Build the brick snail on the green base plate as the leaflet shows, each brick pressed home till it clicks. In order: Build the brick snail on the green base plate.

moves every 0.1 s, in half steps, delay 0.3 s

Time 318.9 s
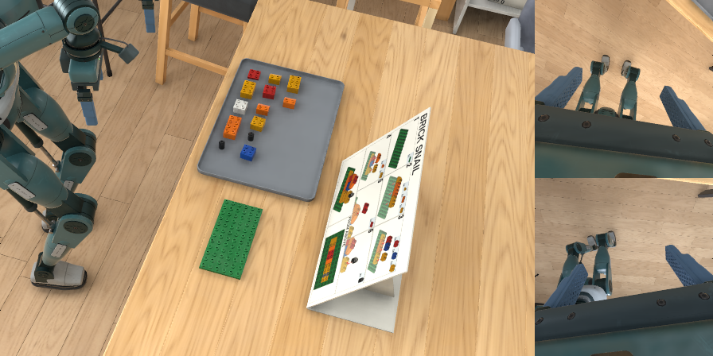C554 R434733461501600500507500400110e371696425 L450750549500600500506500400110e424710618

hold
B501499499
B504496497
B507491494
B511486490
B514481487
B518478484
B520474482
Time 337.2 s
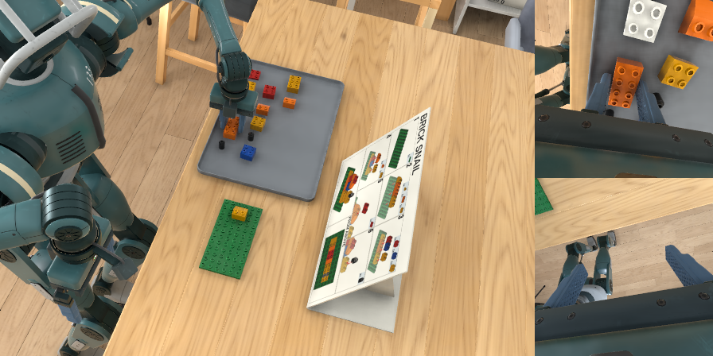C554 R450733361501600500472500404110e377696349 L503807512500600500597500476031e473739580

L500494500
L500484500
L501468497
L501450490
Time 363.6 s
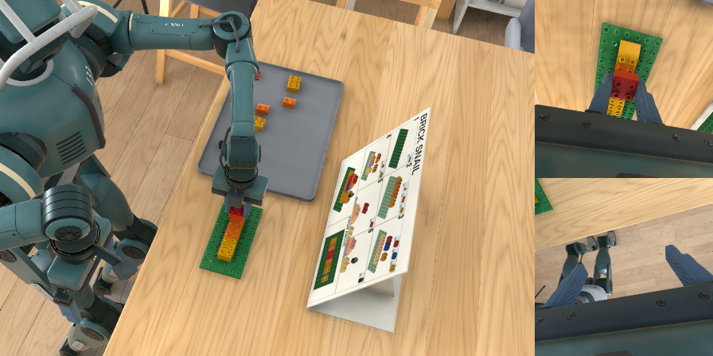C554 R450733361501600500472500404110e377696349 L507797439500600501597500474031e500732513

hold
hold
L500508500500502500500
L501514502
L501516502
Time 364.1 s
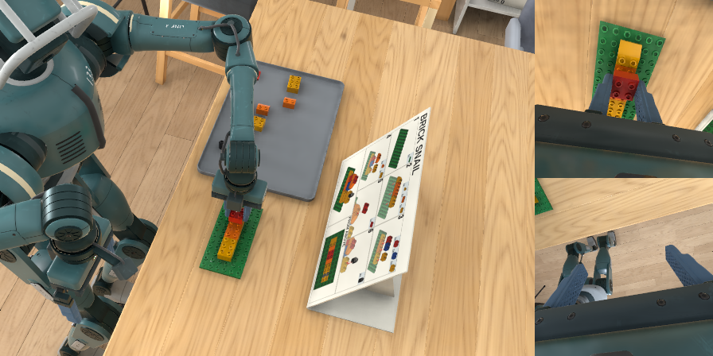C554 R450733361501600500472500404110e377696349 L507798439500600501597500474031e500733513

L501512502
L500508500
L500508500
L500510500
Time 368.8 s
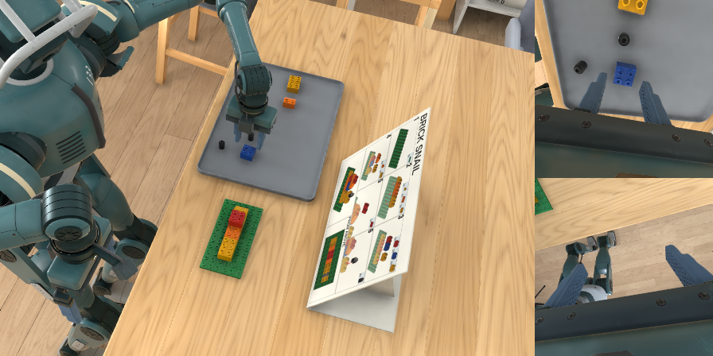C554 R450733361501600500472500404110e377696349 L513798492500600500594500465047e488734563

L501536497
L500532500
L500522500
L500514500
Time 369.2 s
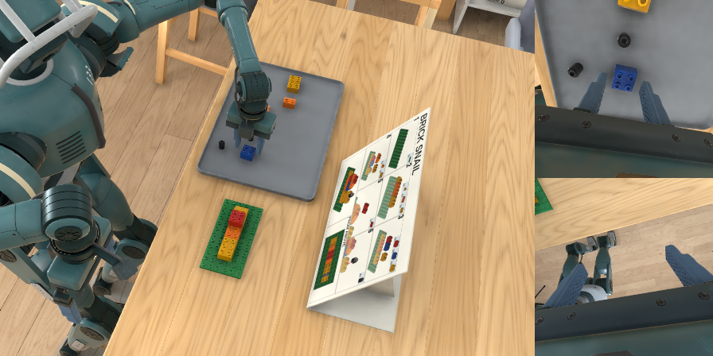C554 R450733361501600500472500404110e377696349 L513803491500600500594500466047e488735562

L500506500
L500502500
hold
hold
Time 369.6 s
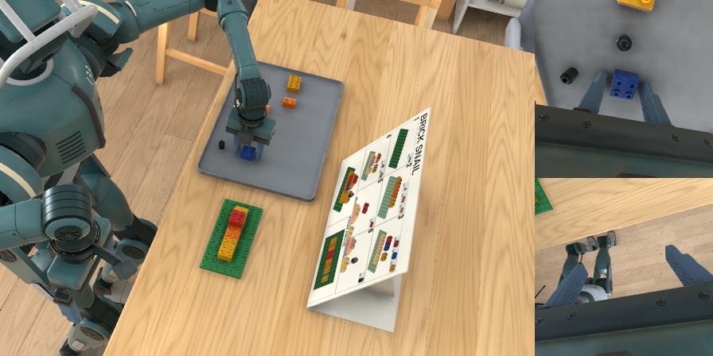C554 R450733361501600500472500404110e377696349 L513808491500600500594500466047e489738561

L500500500500500500460
L500500500500500500460
L500500500500500500460
L500500500500500500467
hold
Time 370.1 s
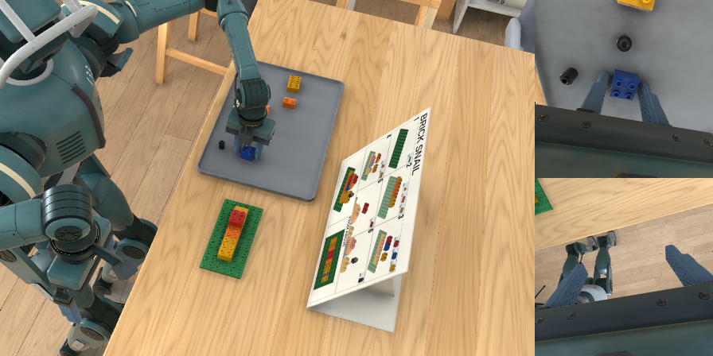C554 R450733361501600500472500404110e377696349 L513808491500600500594500466033e489738561

hold
L500494500
L500482500
L499462496
L498442489
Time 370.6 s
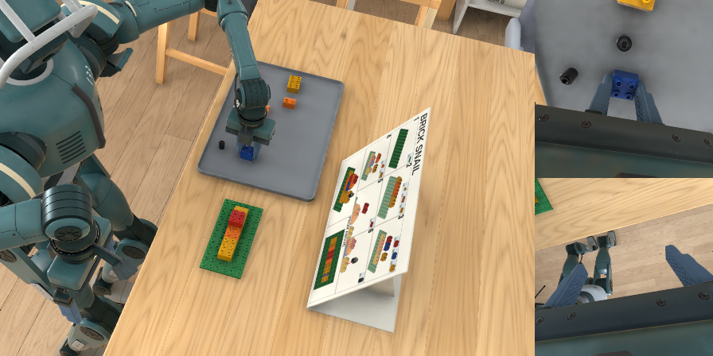C554 R450733361501600500472500404110e377696349 L513808491500600500594500466030e489738561

L496430469
L492430441500498500500e521462452
L488444414500496500500
L486462399500496500500
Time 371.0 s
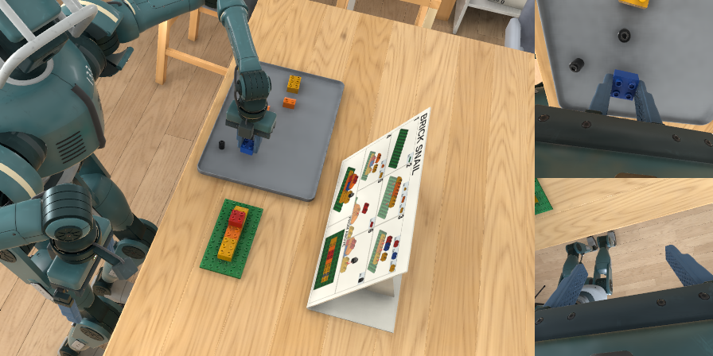C554 R450733361501600500472500404110e377696349 L513797488500600500594500466030e489734560

L486478392500496500500
L485490390500496500500
L483496388498496501500
L483498388
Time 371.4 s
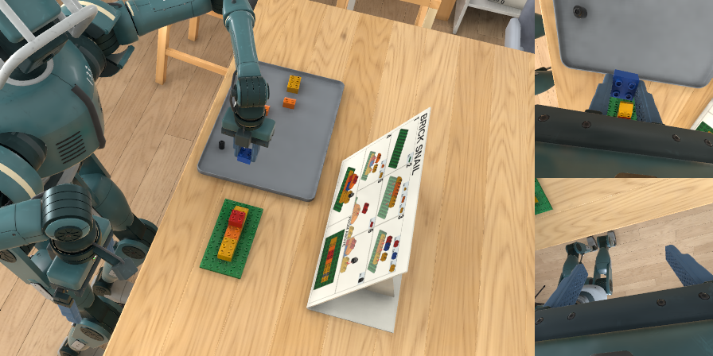C554 R450733361501600500472500404110e377696349 L510788468500600501595500469030e496728542

L485498390499496498500e504494394
L486498396e496492400
L487508412499496498500
L491528439
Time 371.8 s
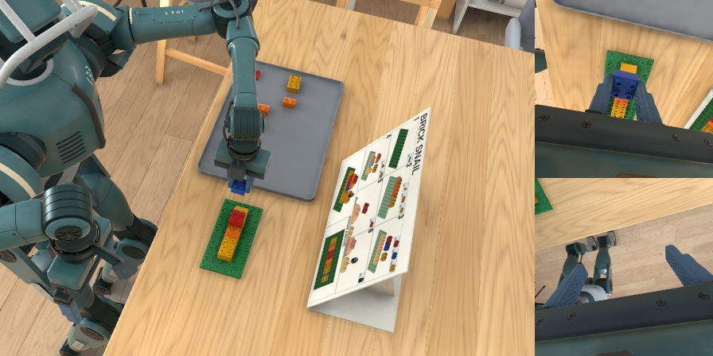C554 R450733361501600500472500404110e377696349 L507787445499600501596501472030e500727520

L496538464
L498534487
L499524496
L500512500
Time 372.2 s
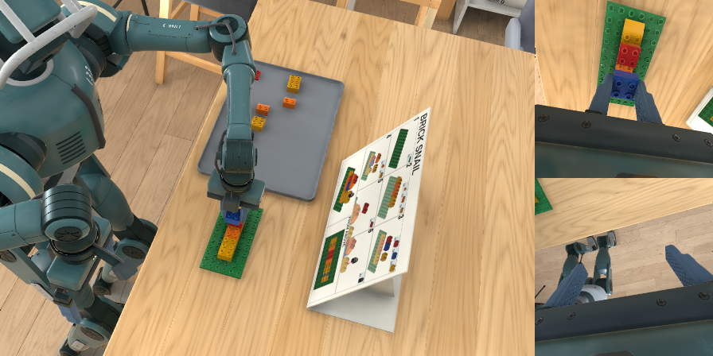C554 R450733361501600500472500404110e377696349 L505791431500600501596500473030e499729506

hold
L501500502
hold
hold
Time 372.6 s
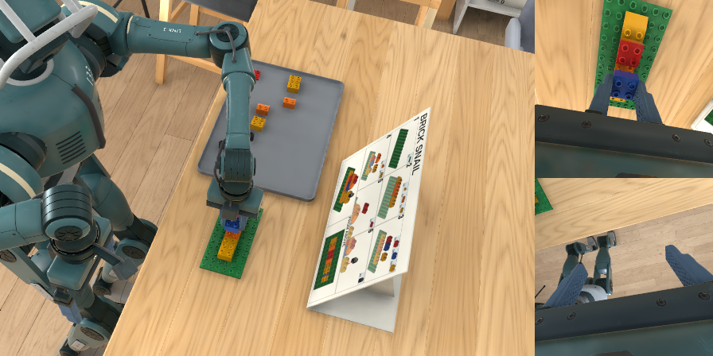C554 R450733361501600500472500404110e377696349 L505795430500600500596500473030e499731505

hold
L500506500
L498514501
L498520501
L500520500
L501518502
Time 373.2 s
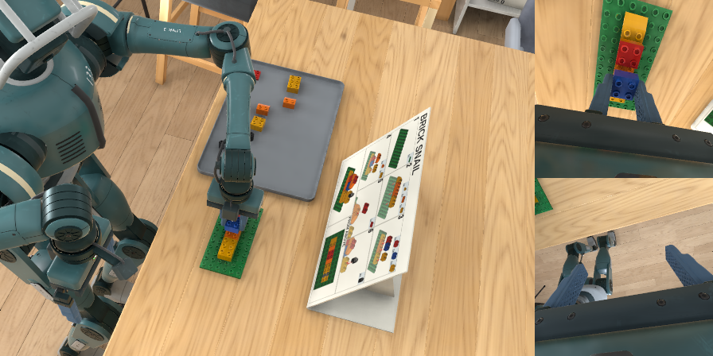C554 R450733361501600500472500404110e377696349 L505796431500600500596500473030e499732505

L502516503
L501514504
L499510503
L500508500
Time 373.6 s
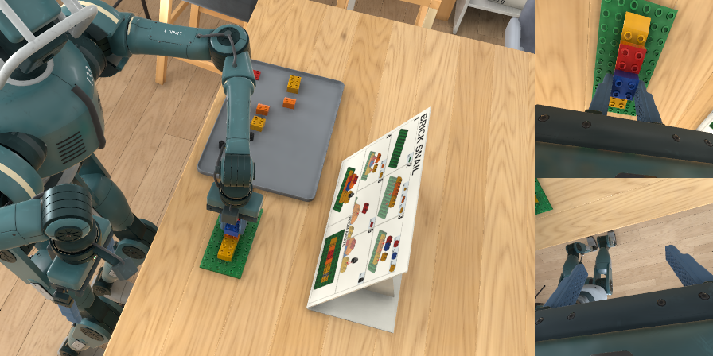C554 R450733361501600500472500404110e377696349 L505799431500600500596500473030e499733505

L499508498
L499510498
L500512500
L500516500
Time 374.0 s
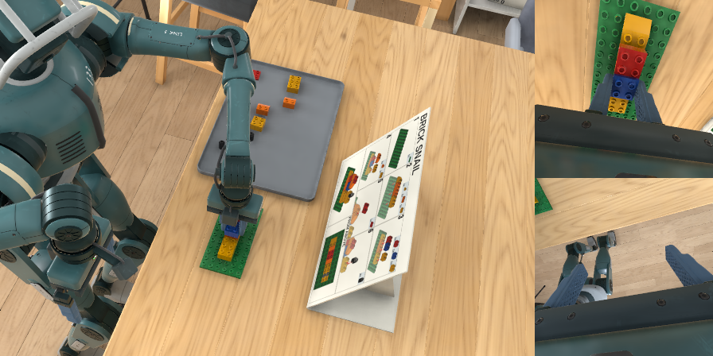C554 R450733361501600500472500404110e377696349 L505802431500600500596500473030e499735506

L500520500503500501500
L500518500
L500516500499500503500
L500516500498500501500
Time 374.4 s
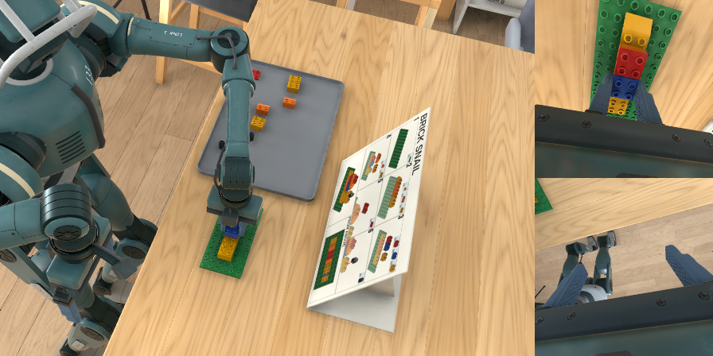C554 R449733361501600500472500404110e377696349 L505802431500600501596500473030e499735505

L500516500497500499500
L500510500
L500502500500500500500
hold
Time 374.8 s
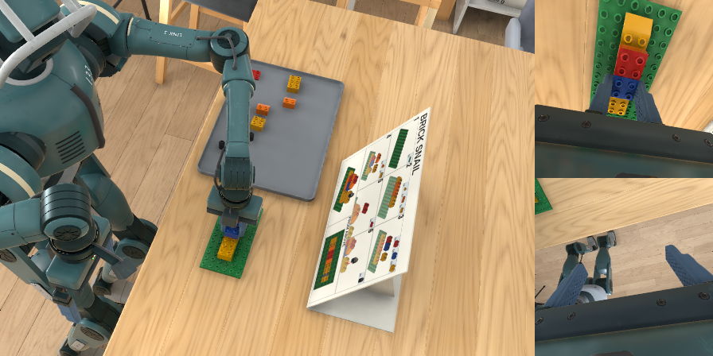C554 R449733361501600500472500404110e377696349 L505802431500600500596500473030e499735506

hold
hold
L500502500500500500517
hold
hold
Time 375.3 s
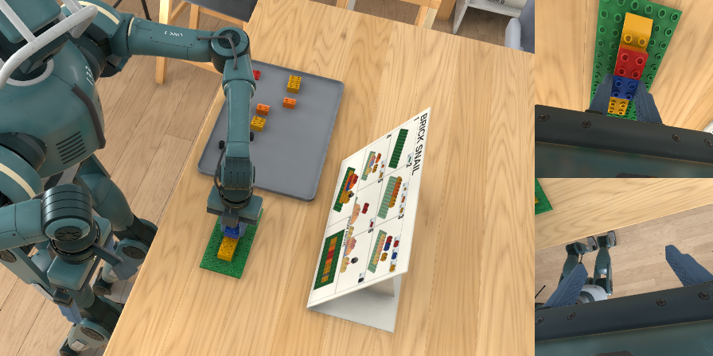C554 R450733361501600500472500404110e377696349 L505802431500600500596500473030e499735506

hold
L499492498
L500480500
L501462504
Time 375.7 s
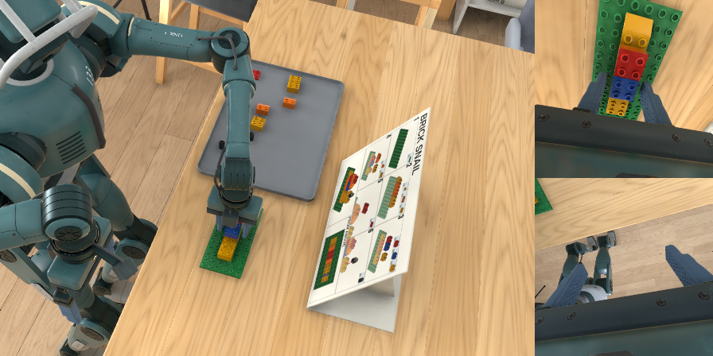C554 R450733361501600500472500404110e377696349 L505803431500600500596500474047e499735506

L503444512
L506438534
L512448569500502500500
L517466597501504502500
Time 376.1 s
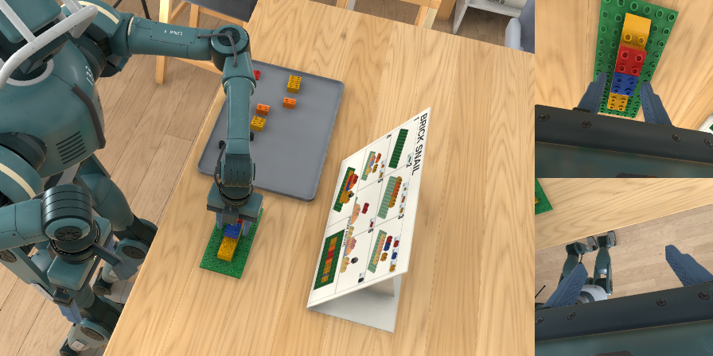C554 R450733361501600500472500404110e377696349 L505797432500600500596500473047e499732507

L520484609501504502500
L521496611501504502500e493496608
L519502612500504500500e485496604
L519504612500504500500
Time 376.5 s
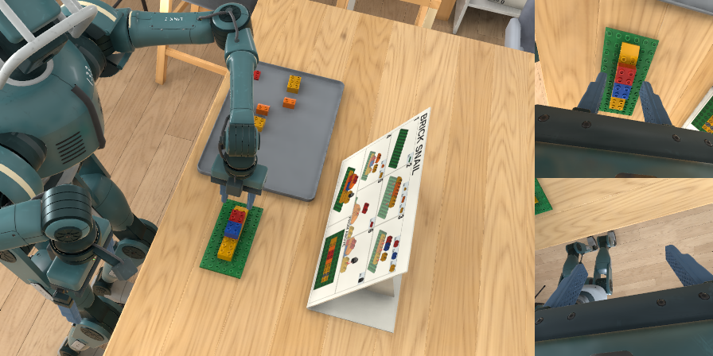C554 R450733361501600500472500404110e377696349 L507788444500600500596500472047e500728519

L518504610
L518504610501504502500
L518504610
L518504610503504501500
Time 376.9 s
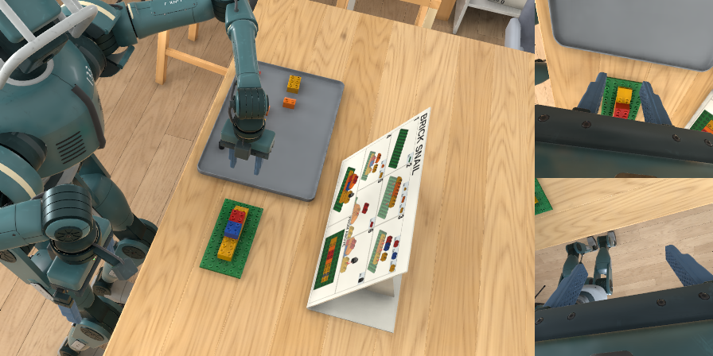C554 R450733361501600500472500404110e377696349 L512788471500600499595499469047e495728547

L521504611502504499500
L520506607500504500500
L517510602e450512562
L514522582503502501500e457510550
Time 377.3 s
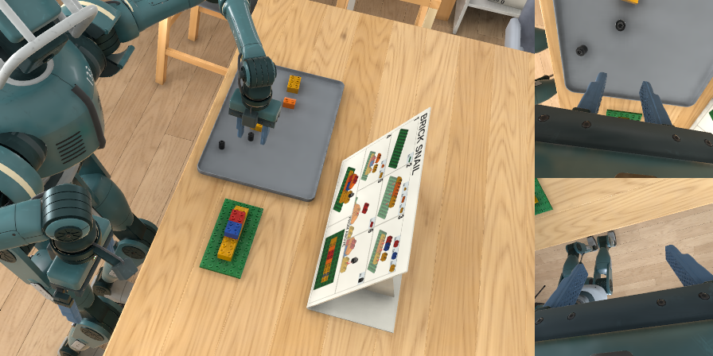C554 R450733361501600500472500404110e377696349 L515788491500600500594500467047e488731562

L510536555502502499500e472514530
L506540530e487512513
L502532513
L499518503
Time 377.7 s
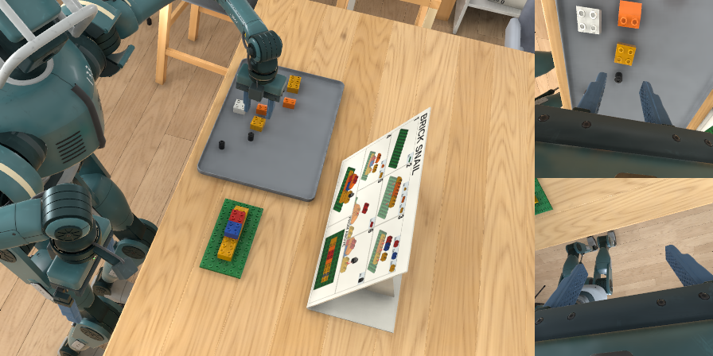C554 R450733361501600500472500404110e377696349 L518792513500600500593500465047e476735577

L500508500
hold
hold
L500500500
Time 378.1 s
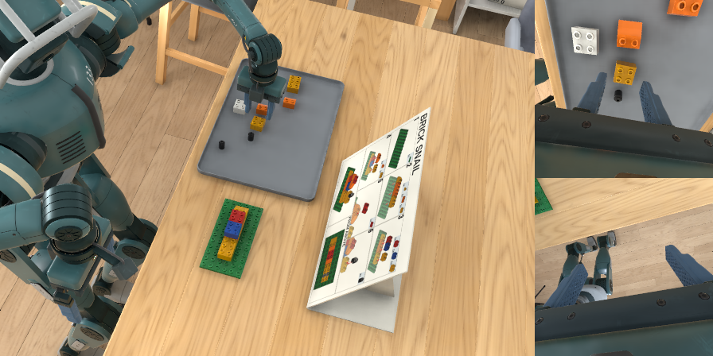C554 R450733361501600500472500404110e377696349 L519798516500600500593500464047e475736577

L500504500
L500508500
L500518500500498500500
L501530497500494500500
L499536498
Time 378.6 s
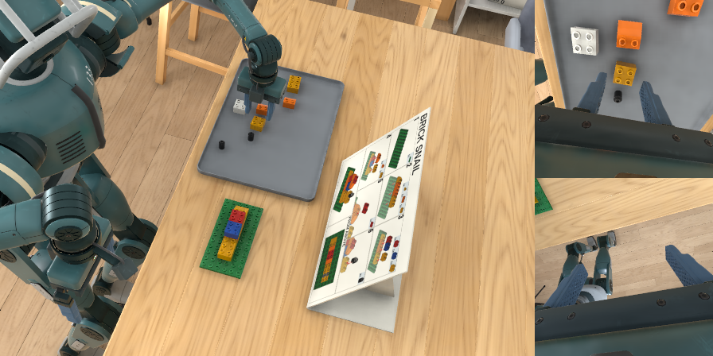C554 R450733361501600500472500404110e377696349 L519798516500600500593500464047e475736577

L500534500
L500526500
L500518500
L500510500
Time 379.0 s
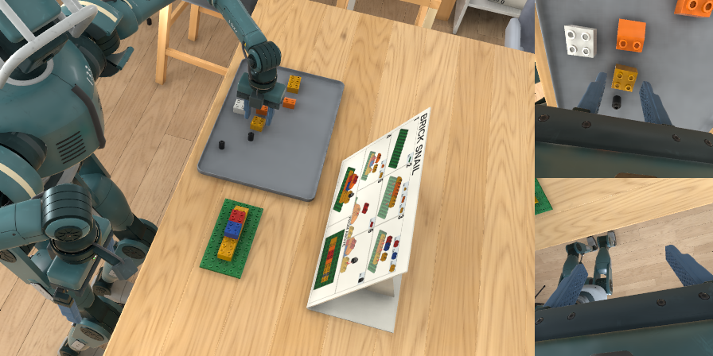C554 R450733361501600500472500404110e377696349 L519804516500600500594500467047e476738577

hold
hold
L500500500
hold
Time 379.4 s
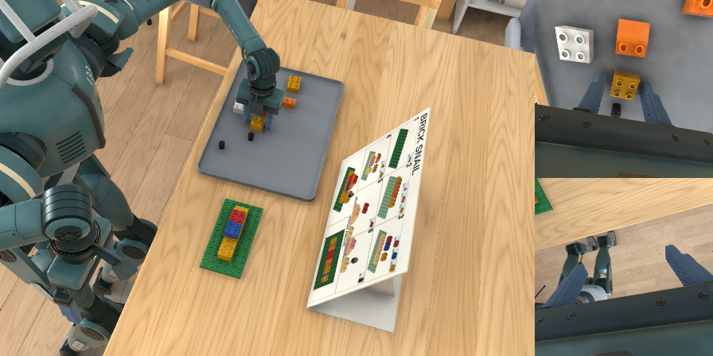C554 R450733361501600500472500404110e377696349 L519808516500600500594500467047e476739577

L500500500500500500460
L500500500500500500460
L500500500500500500460
L500500500500500500462
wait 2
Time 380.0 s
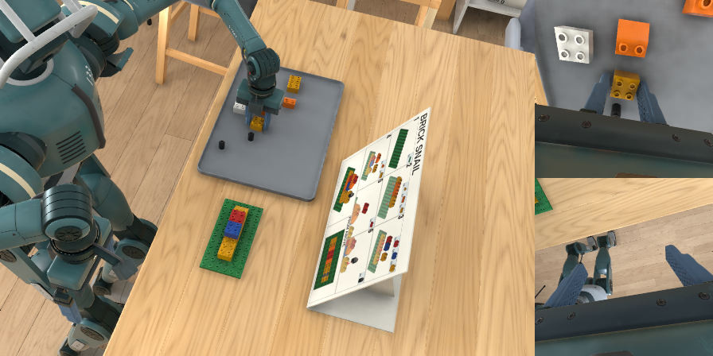C554 R450733361501600500472500404110e377696349 L519808516500600500594500467031e476739577

L500494500
L500482500
L499462496
L498440489
L493430468501498502500
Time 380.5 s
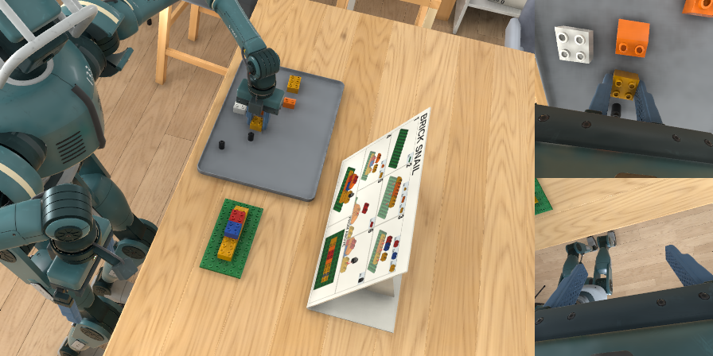C554 R450733361501600500472500404110e377696349 L519808516500600500594500467030e476739577

L490430437
L486446413500498500500e542466448
L481464400
L480480393498498501500
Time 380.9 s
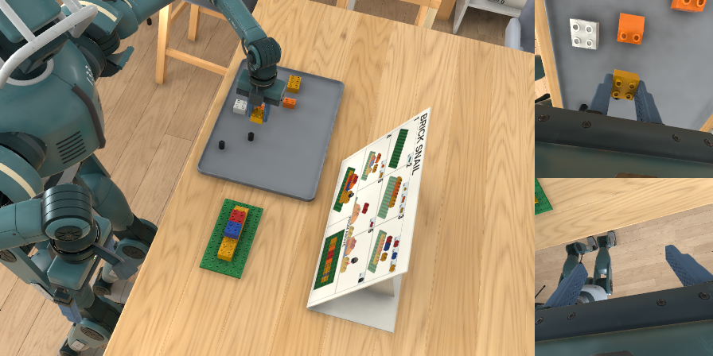C554 R450733361501600500472500404110e377696349 L518795511500600500595500468030e479734574

L479492389
L479498389500498500500
L479498389500498500500
L479498389
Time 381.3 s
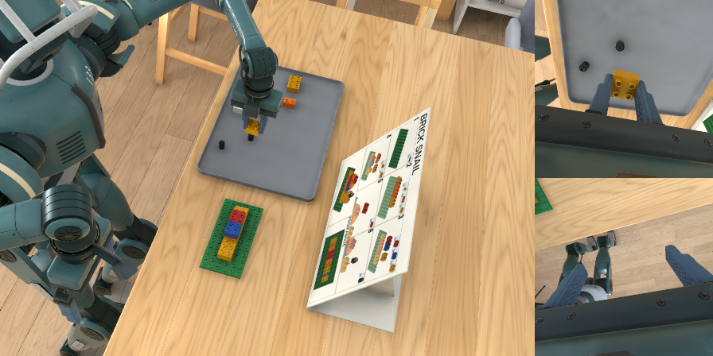C554 R450733361501600500472500404110e377696349 L514788490500600500595500469030e490729558

L479498389497498499500e526486399
L479498389499498498500e519488399
L480496391499498498500e512494396
L479498389e506498393
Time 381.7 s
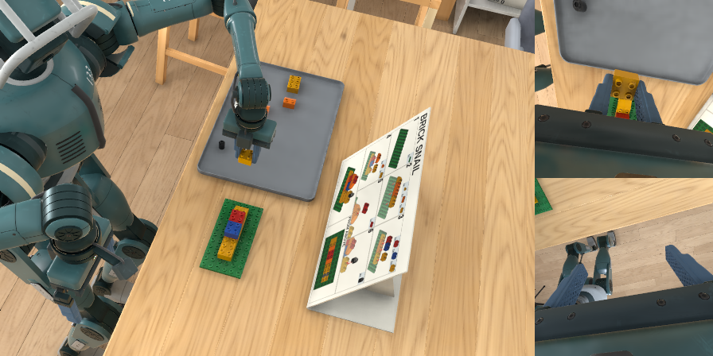C554 R450733361501600500472500404110e377696349 L511787469499600501595501470030e496728543

L479498389499498498500
L480498391
L481498395499498498500
L485510412
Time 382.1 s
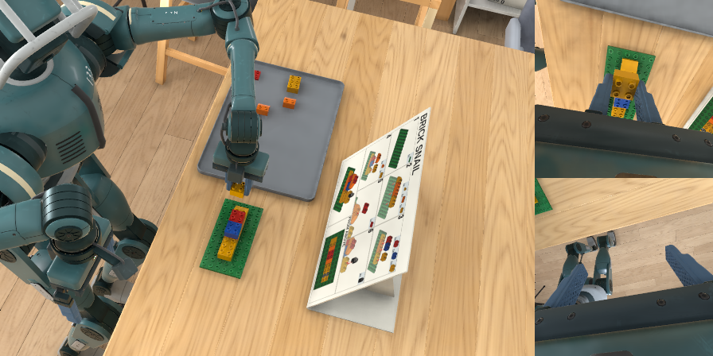C554 R450733361501600500472500404110e377695349 L506787443500600501596500471030e499726515

L491528439498498501500
L496538464
L497534485
L499524496499500498500
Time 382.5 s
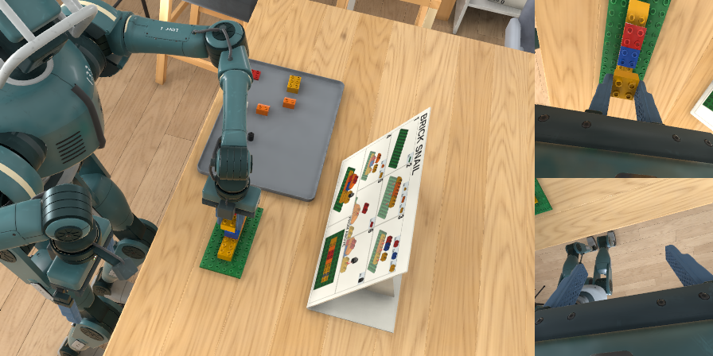C554 R450733361501600500472500404110e377695349 L502787424500600501596500472030e497728499

L500512500
hold
L501502502
hold
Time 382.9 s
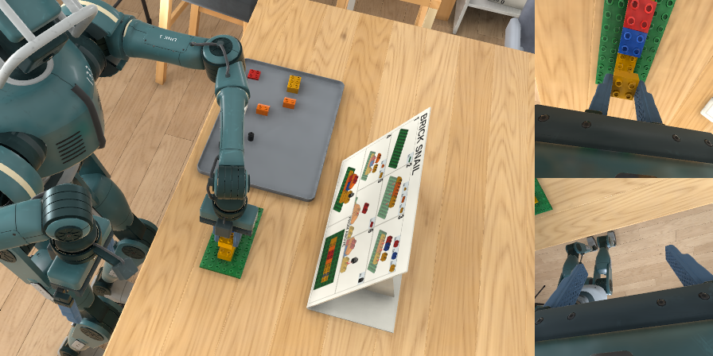C554 R450733361501600500472500404110e377695349 L502794419500600500596500473030e496732494

hold
hold
L498506501
L498514501
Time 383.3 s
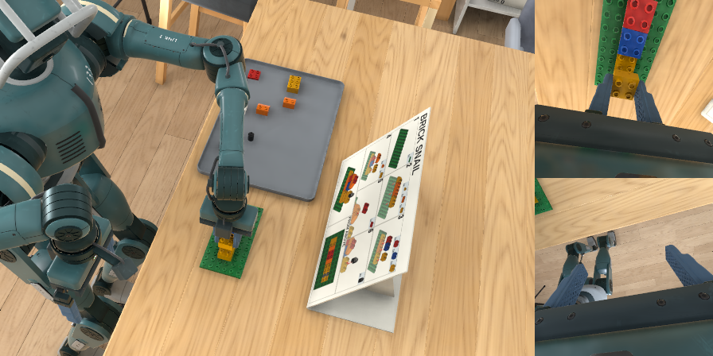C554 R450733361501600500472500404110e377696349 L502795419500600500596500473030e496732495

L500518500
L500516500
L500516500
L500516500
L500514500
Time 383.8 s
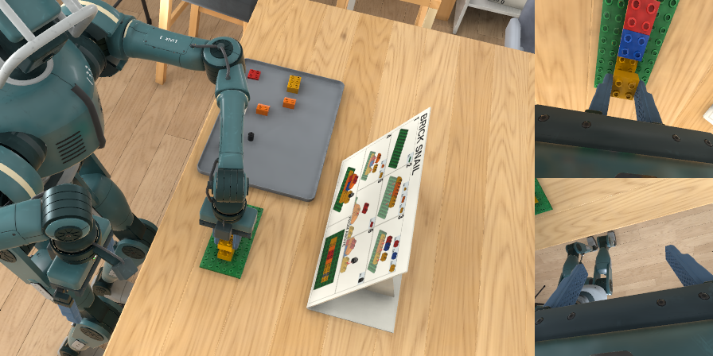C554 R450733361501600500472500404110e377696349 L502797420500600500596500473030e496734494

L500510500
L500508500
L500508500
L500510500
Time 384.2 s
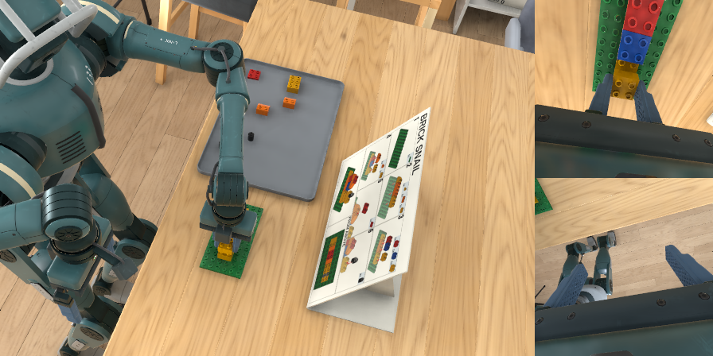C554 R450733361501600500472500404110e377696349 L502800420500600500596500473030e496735494

L500512500
L500516500502500499500
L500520500
L500520500
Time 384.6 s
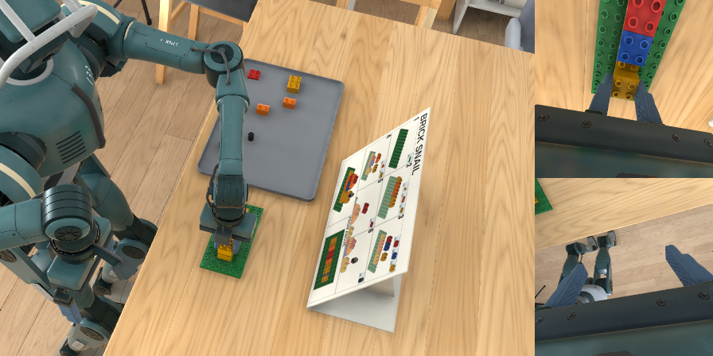C554 R450733361501600500472500404110e377695349 L502802420500600500596500473030e496736494

L500516500499500503500
hold
L500514500497500499500
L500508500
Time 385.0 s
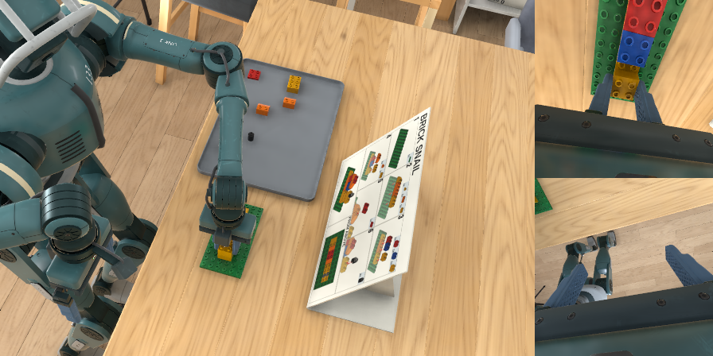C554 R449733361501600500472500404110e377695349 L502802420501600500596499473030e496736494

L500502500500500500500
hold
hold
L500500500501500502517
